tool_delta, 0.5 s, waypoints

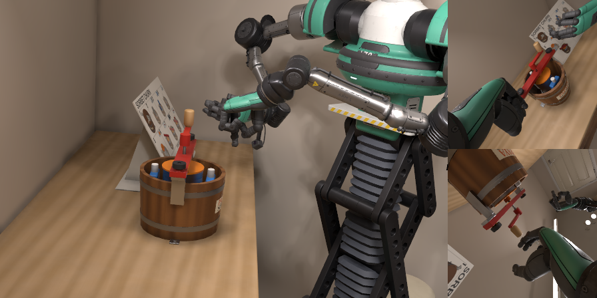R -8 364 1586, -97 -24 4, -4 2 -100, 38, tips 15 20 125, 24 73 126, 7 73 125, -10 40 66, -21 39 59. L 57 369 1275, -12 99 6, 85 14 -51, 0, tips 21 -44 80, 17 -48 125, 6 -44 74, -10 -40 66, -22 -39 59. Base. Camera 645, 2 29 96, 100 -8 0

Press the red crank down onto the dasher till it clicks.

R501494502499500500501t500500500i500500500r500500500l500500499 L548366508519493435500t500500500i500500500m500500500r500500500l500500500 B500500501
